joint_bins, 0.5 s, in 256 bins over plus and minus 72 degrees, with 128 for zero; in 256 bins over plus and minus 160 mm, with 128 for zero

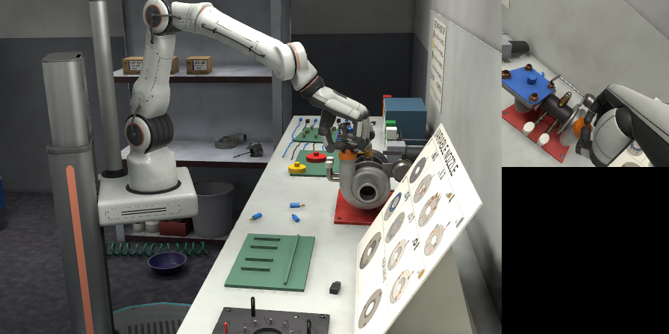R joints 46 10 101 21 43 -60, 556 -379 999, 6 -2 -100, 96 -29 6, 0, tips 25 52 150, 26 81 152, 9 62 101, -14 57 90, -30 56 81. Torso joints 427. Base. Camera 28 -1835 1450, 17 94 -30, 98 -19 -3

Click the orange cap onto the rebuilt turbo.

128 128 128 129 128 127 4 127 121 130 127 134 131 128 128 122 128 129 122 128 129 124 128 128 128 128
